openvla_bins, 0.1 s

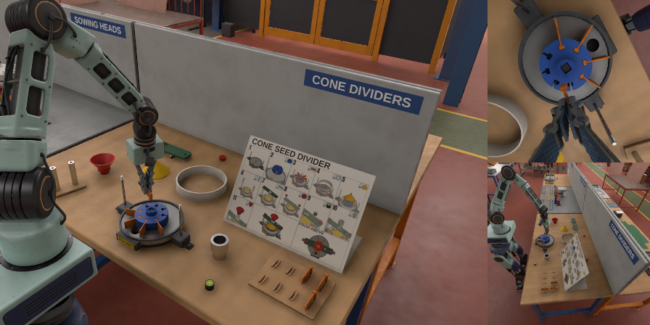R -313 79 1273, -12 79 60, -81 27 -52, 2. Base. Camera 1714, 5 -86 -52

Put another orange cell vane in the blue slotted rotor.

126 132 131 128 129 129 0 128 128 128
